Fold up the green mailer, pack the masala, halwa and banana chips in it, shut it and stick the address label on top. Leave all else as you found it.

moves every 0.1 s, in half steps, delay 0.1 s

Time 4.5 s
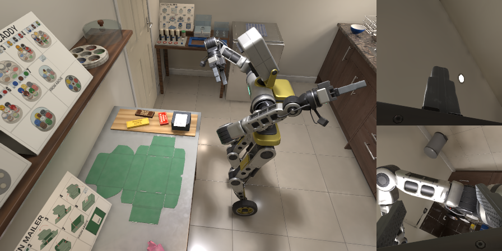C545 R544673506529550418553562557095e541681612 L635604411577437489552553567000e543691425

R504356502445518448500 L428426593482478462500
R492358517445516444500 L422436595482476462500
R483362528447514443500 L416444594481476464500
R472366541450512439500 L410454596479478466500
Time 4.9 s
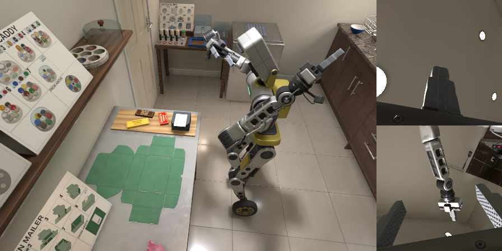C545 R542642509528501404583551525095e541687616 L618590432556418511554547570000e545694422

R459372550450512433500e508516523 L406462595479478466500
R442384559449510427500e510516525 L402472595479478466500
R427398567449508423500 L400482595479478468500
R407422569454506417500 L396492592477478468500
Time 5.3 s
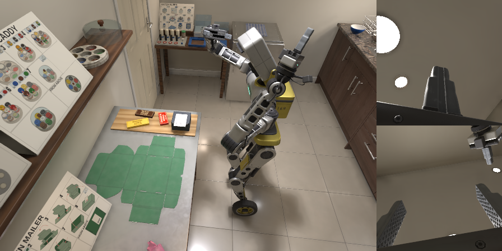C545 R531616522508456411600505507095e543690621 L596583453531410532554544572000e548696419

R393448566456504413500 L395502590475478467500
R384480557459504411500 L397512588475478469500
R377510546463502412500 L397520588475480471500
R376542534468502412500 L395530586475480471500
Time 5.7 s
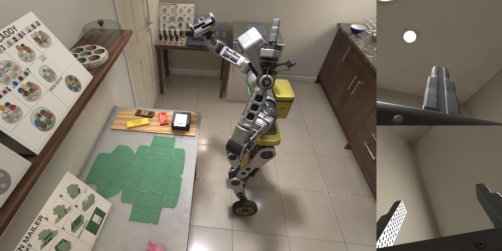C545 R506611534469438428582445512095e546690625 L573585472504414551553545572000e553696414

R379568522474502413500 L395538582473480473500
R393588509480502418500 L400548580471482473500
R405602501483504424500 L402556577471482473500
R418614492489504429500 L404564575470482475500
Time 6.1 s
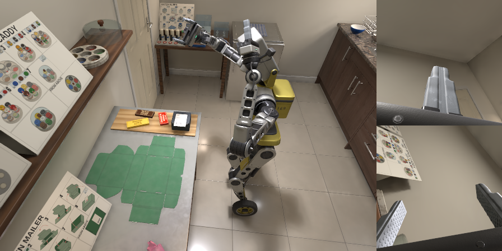C545 R482629537434457438536410524095e549686627 L550596490479429567552550570000e555694413

R431622487493504431500 L407572571470482475500
R447626485495506433500 L411580568468484475500
R460632482496506435500 L415586564468484475500
R472634481500506440500 L418594560468486477500
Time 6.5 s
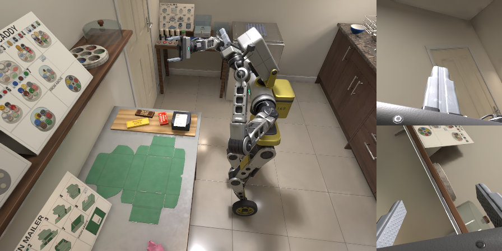C545 R469657534419492442488405529095e548684625 L530613505458451577553555564000e553693415

R482636482502506440500 L422602557466486477500
R494638481506508442500 L429608551464488476500
R506636482508508444500 L435612546464488476500
R517636486510508445500e486504481 L440618540464488478500
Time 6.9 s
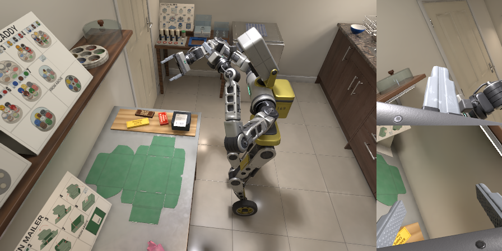C545 R468687530421530447450418528095e545685621 L514637516444481581558561554000e550694417

R525636490511508445500e486502479 L446622535464490478500
R535632493513508445500e484506476 L455626530462492478500
R545630496517510447500e482512476 L461630524462492478500
R556626502519510448500e482510474 L468632519460492478500
